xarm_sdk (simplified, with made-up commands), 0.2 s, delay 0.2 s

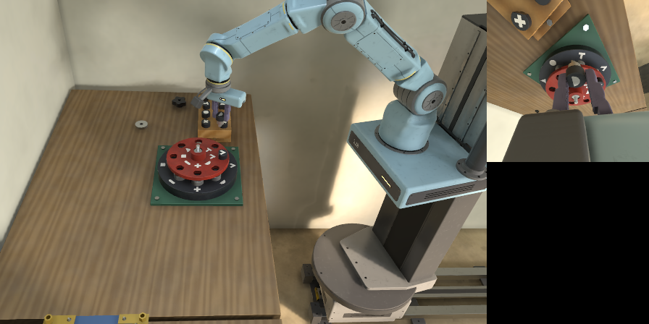R 625 -138 147, -1 0 -100, -77 64 0, 24. Camera 926 880 880, -28 -71 -65, -95 30 7
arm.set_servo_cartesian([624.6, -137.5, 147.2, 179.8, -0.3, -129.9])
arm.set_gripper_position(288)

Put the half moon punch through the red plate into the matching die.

arm.set_servo_cartesian([663.1, -29.8, 144.9, 180.3, -0.2, -145.8])
arm.set_gripper_position(0)
